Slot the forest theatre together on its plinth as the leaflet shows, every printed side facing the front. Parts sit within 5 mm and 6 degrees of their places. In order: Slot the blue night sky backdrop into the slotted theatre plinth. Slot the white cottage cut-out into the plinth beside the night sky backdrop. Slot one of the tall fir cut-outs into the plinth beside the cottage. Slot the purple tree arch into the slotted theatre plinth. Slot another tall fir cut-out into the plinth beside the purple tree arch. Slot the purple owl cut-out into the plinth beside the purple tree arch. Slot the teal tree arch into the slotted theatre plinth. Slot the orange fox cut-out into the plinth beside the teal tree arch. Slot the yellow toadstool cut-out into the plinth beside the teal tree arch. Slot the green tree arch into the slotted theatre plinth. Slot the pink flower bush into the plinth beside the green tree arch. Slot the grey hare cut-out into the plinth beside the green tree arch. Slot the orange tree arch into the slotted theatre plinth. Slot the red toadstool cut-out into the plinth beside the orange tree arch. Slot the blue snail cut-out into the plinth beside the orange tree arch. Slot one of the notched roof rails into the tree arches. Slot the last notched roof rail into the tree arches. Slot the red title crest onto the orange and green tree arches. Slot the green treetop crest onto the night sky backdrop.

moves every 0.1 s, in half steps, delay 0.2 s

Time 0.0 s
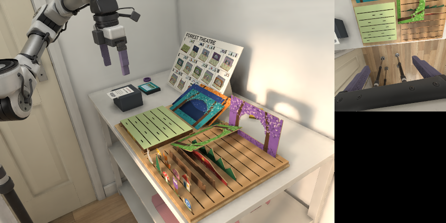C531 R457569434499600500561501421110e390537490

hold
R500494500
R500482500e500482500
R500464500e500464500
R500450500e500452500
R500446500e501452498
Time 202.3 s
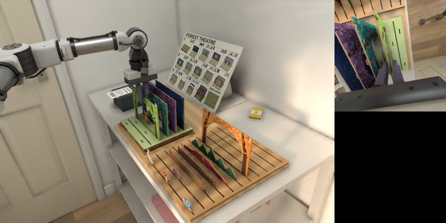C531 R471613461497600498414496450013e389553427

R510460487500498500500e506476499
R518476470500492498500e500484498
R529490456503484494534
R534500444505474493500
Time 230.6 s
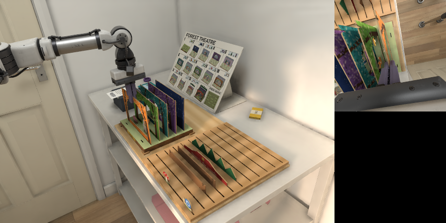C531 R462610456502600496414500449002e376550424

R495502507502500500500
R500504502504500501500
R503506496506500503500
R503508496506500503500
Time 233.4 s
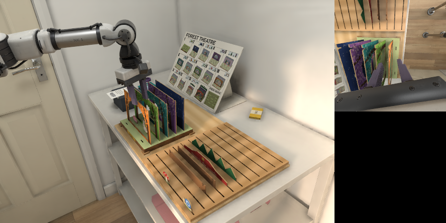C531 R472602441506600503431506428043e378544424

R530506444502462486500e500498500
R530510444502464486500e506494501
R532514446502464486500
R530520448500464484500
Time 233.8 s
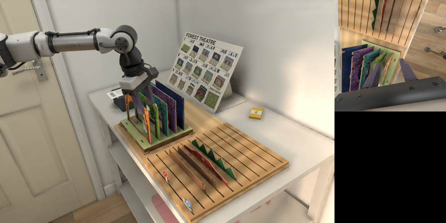C531 R478603429514599507453513413048e378544424

R525528449498464484500
R521536452498464484500
R517538454498464484500
R511538451496466483500
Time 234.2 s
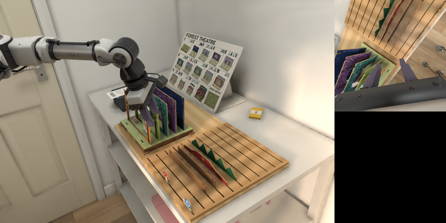C531 R484608417523597512479517404048e380546424

R507538450496466483500
R507538450497466481500e508532503
R505538450495466481500
R503538450495466481500
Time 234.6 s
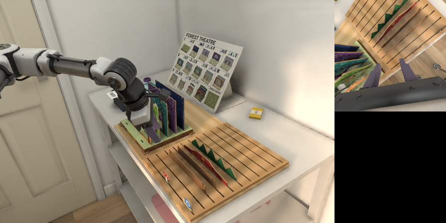C531 R486616407531594517506516401048e381552425

R503538450493466481500
R503536450493466481500
R503538450493468481500
R503538452492470483500
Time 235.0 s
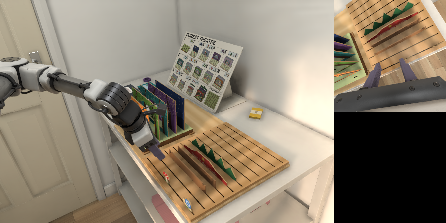C531 R486624396539590521531508405048e383562426

R504538458494478487500
R505536464497488493500e525540497
R503522478498496498500
R501508492
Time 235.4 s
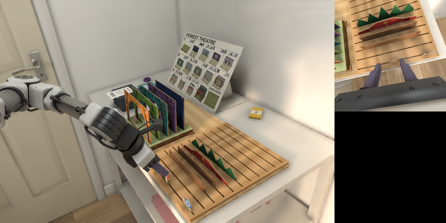C531 R487632387544586524549500413048e386576425

hold
hold
R505512505
R511522508
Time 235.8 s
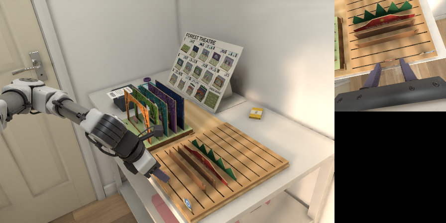C531 R487634385544586524550499413048e388579425

R513524508
R509520505
R508518503
R508516503
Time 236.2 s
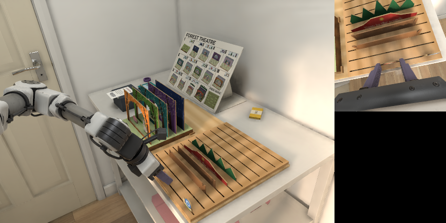C531 R489638386544586524549499413048e389580425

R506510503
hold
hold
R500500500500500498460
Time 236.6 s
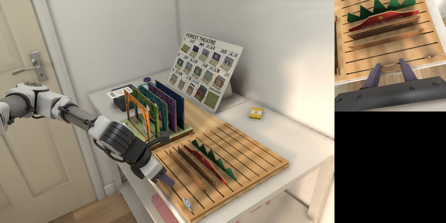C531 R491640387544586524549499413048e390582424

R500500500500500500460
R500500500500500500460
hold
R500500500500500500460
hold
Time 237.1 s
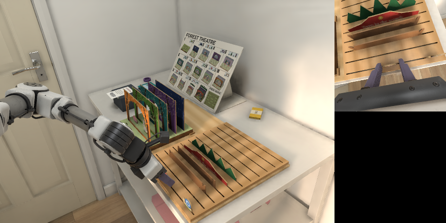C531 R491640387544586524549499413040e389582424

R500492500
R500478500
R495470507e495478503
R489474519e482476501
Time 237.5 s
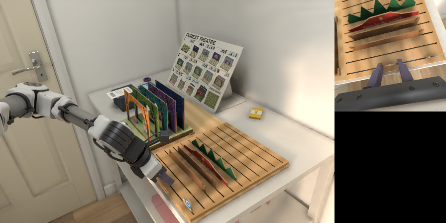C531 R491639387544586524549499413038e389582424

R478482539502498500500e456470500
R465486560
R455488576502500500500
R449490588504500503500
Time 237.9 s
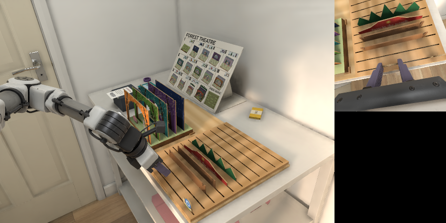C531 R488634393544586525550500413038e385577425

R446492593506500503500e419452474
R446494593504500503500
R445492591504500503500
R443492591504500503500e438460467
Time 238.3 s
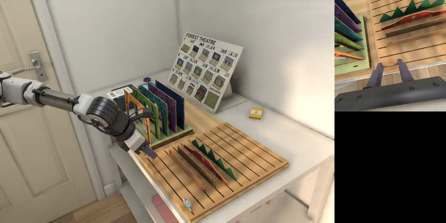C531 R477633411543586528550503413038e367569420

R443492591506500503500
R441492591
R443494591504500503500e462464472
R446496593504500503500e471468478
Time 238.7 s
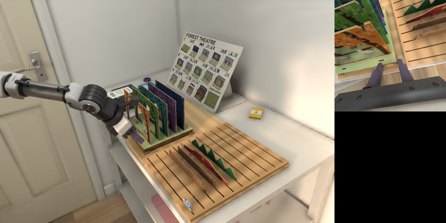C531 R466631430542586530550506413038e354560414

R452500594506500503500e482476485
R458504597e493486493
R462508598504498503500e500492500
R467514592504498503500e505500505
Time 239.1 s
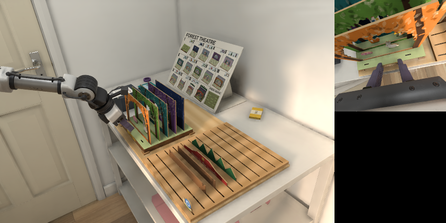C531 R455630450540586533549510414038e347554409

R475514577
R486512557
R493510533
R496504514
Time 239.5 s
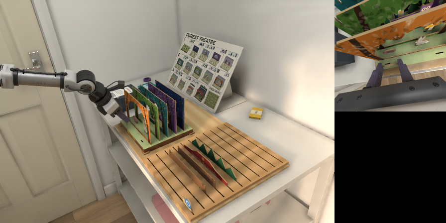C531 R449633468539586534550511414038e348554410

hold
hold
hold
R502504500
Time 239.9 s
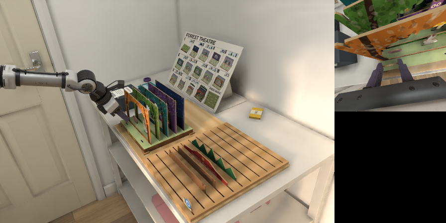C531 R449634471539585534550512414038e349555410

R502508500502502500500
R502510500
R500510500
R503506496
R503502494498498500500
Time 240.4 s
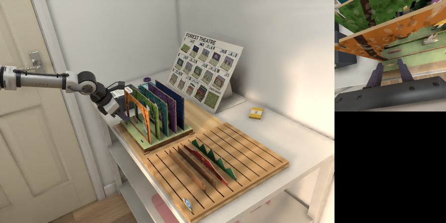C531 R449635471539585535549513414038e349556410

R503502496492500497500
R500502502485500492500
R497504504485500490500
R498506502489500492500e498506500
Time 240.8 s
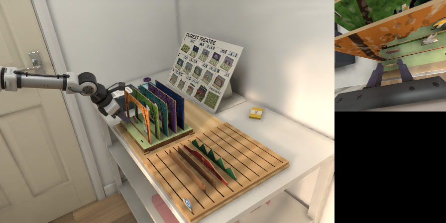C531 R449636471540586533550511414038e349557411

R500504502494500497500
hold
hold
hold
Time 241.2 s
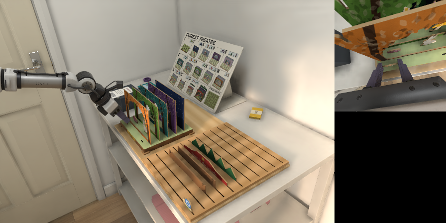C531 R449637471544586526550501413038e349558410

R500504500
R498510500500500500510
R498508500500500500505
R500504500
hold
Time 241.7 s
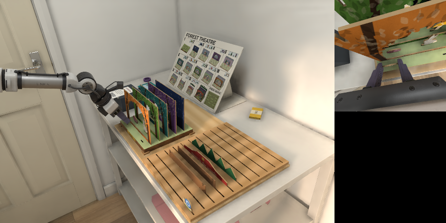C531 R449638471544586526550501413038e349559410

hold
hold
R498496500
R491482495
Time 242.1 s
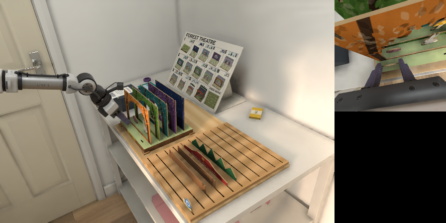C531 R449639471544586526550501413043e349559410

R486466486
R492460473
R506464456498500500505e488468488
R519464434e490464488
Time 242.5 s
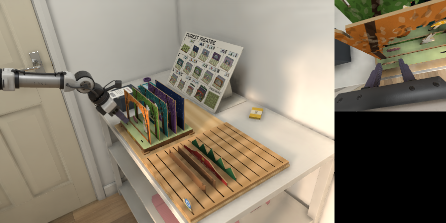C531 R447635470544586526550501413043e347557409

R532462418e493466491
R541468409e497476495
R548476406e509482505
R554486405e520492515
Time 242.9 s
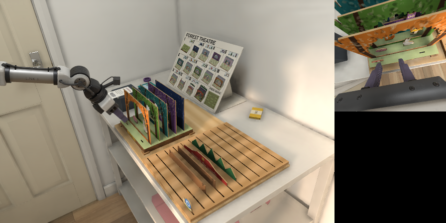C531 R450627457544586526550500414043e345550406

R558490407e527500522
R560496407e536510529
R562500408e546518535
R562502408e555522540
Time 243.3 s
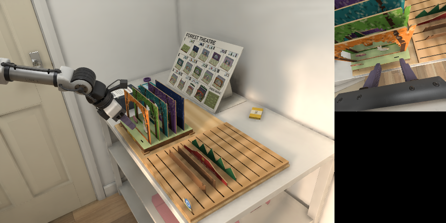C531 R461623437544586526550500414048e348548409

R562504408e565524544
R561504410e574526545
R562508408e587532545
R560510407e597534542
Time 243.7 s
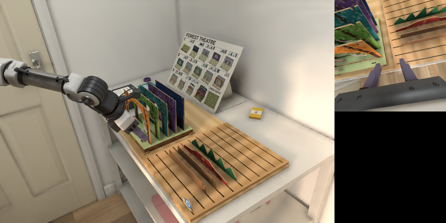C531 R473623418544586525550500413048e359552417

R558510405e606532537
R554512405e613536530
R550516404e620536521
R546520404e624540511
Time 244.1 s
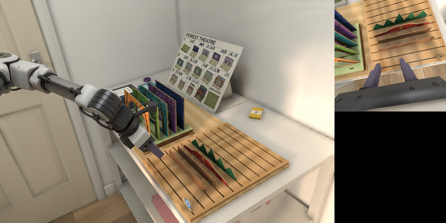C531 R485625398544586525550500413048e380559425

R540526403e623546501
R538528404e620544493
R533528410e611544485
R529528427e592538481
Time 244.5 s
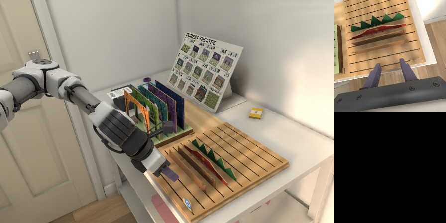C531 R495629378544586525550500413048e406567428

R521524450e563528483
R512514475
hold
hold
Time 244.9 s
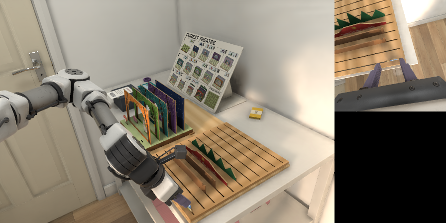C531 R500635363544586525550500413048e425575424

hold
R506512503
R511522508
R513524508498500498500
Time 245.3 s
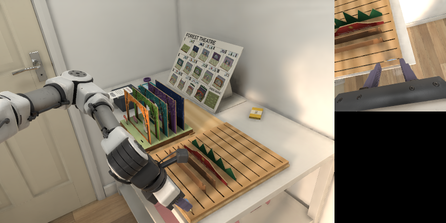C531 R501635361544586525550500413048e427576424

R511520508
R507518505500500500500
R508514503
hold
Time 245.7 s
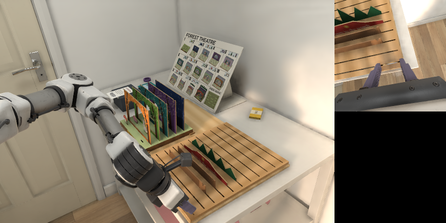C531 R503640363545586525550499413048e426578423

R502504500
hold
R500500500500500500460
R498500500500500500460
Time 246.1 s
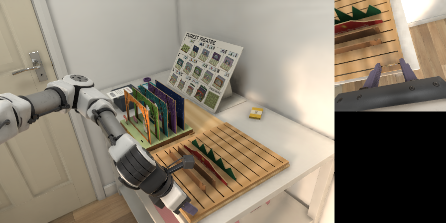C531 R504642363544586525550499413048e426579423

R498500500500500500460
R500500500
R500500500500500500460
hold
R500492500
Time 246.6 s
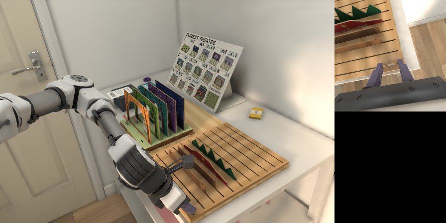C531 R504642363544586525550499413039e426579423

R500476500e501484504
R497470508e495474507
R491474521
R480482542
